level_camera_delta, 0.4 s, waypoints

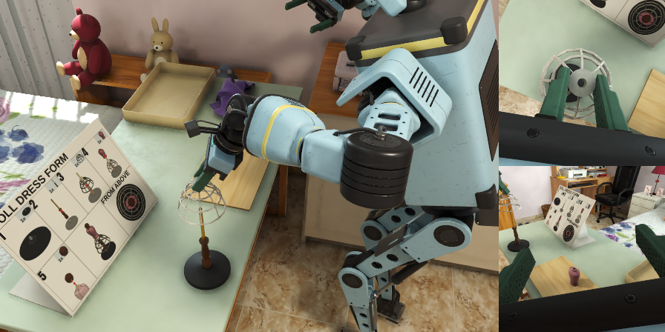R 146 642 1409, -81 7 -58, -58 -26 77, 110. L -120 727 785, -53 85 2, 4 0 100, 27. Base. Camera 1040, -1 66 75, 100 2 0

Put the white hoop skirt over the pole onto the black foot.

R500500500 L499555496499499500491 B500500500
